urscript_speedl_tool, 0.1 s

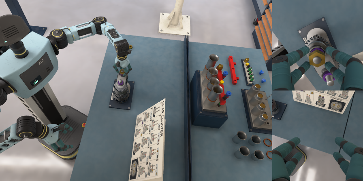R -293 949 348, 49 86 11, 20 1 -98, 70, tips 19 -43 130, 19 43 131, -19 43 131, -19 -42 131. L -53 1042 836, 1 100 0, 83 -1 -55, 32, tips 19 24 131, 19 -24 131, -19 -24 131, -19 24 131. Base. Camera 2113, 3 83 55, 100 -3 0

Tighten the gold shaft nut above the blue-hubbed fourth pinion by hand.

speedl(in_tool([0.000, 0.000, 0.000, 0.00, 0.00, 0.00]), a=5) # right
rq_move(95) # right
set_thumb([0.000, 0.000, 0.000]) # right
set_index([0.000, 0.000, 0.000]) # right
set_middle([0.000, 0.000, 0.000]) # right
set_ring([0.000, 0.000, 0.000]) # right
speedl(in_tool([0.000, 0.000, 0.000, 0.00, 0.02, -2.22]), a=5) # left
rq_move(182) # left
set_thumb([0.000, 0.000, 0.000]) # left
set_index([0.000, 0.000, 0.000]) # left
set_middle([0.000, 0.000, 0.000]) # left
set_ring([0.000, 0.000, 0.000]) # left
set_base([0.000, 0.000, 0.00])
